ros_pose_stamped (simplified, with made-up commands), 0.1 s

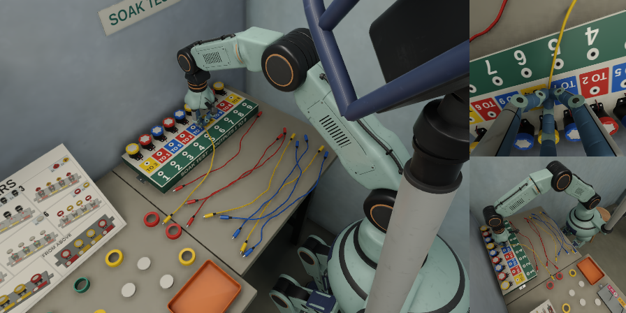R 599 -32 53, 1 0 -100, 72 69 1, 0, tips 0 -5 147, 5 4 147, -5 5 147. Base. Camera -1 489 781, 43 -49 -76, -77 -64 -3
pose: {position: {x: 0.5986, y: -0.0317, z: 0.0526}, orientation: {x: 0.392, y: 0.920, z: 0.003, w: 0.005}}
gripper: {position: 0.0000}
thumb: {thumb_x: 0.0000, thumb_y: -0.0045, thumb_z: 0.1472}
index: {index_x: 0.0048, index_y: 0.0043, index_z: 0.1474}
middle: {middle_x: -0.0047, middle_y: 0.0045, middle_z: 0.1474}
base: {forward: 0.0000, left: 0.0000, turn_left: 0.000}

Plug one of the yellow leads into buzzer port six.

pose: {position: {x: 0.5913, y: -0.0377, z: 0.0566}, orientation: {x: 0.404, y: 0.915, z: 0.003, w: 0.001}}
gripper: {position: 0.0456}
thumb: {thumb_x: 0.0000, thumb_y: 0.0253, thumb_z: 0.1256}
index: {index_x: -0.0301, index_y: -0.0174, index_z: 0.1131}
middle: {middle_x: 0.0295, middle_y: -0.0171, middle_z: 0.1133}
base: {forward: 0.0001, left: 0.0000, turn_left: 0.000}
